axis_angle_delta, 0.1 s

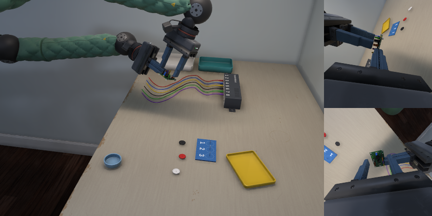R 829 -615 176, -30 24 -92, 0 97 26, 52. L 840 -578 148, 0 -97 -26, -39 23 -89, 0. Camera 162 -1219 569, 62 59 -52, 69 -72 1

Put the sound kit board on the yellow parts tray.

right position: -0.6 0.3 -1.4; rotation: 0.80 0.60 -0.03 0.2
left position: 0.0 0.0 0.0; rotation: -0.12 -0.95 -0.27 0.6; gripper: 0.0
